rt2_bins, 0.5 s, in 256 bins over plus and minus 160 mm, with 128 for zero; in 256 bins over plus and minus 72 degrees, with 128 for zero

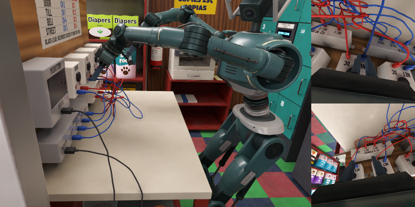R 572 -186 249, 57 -1 -82, 2 100 0, 50. L 692 64 206, 57 -1 -82, 2 100 0, 14. Base. Camera 517 938 456, -8 -92 -38, -100 7 4

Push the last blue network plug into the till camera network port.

0 128 128 128 128 128 128 140 139 128 128 128 128 128 255 128 128 128
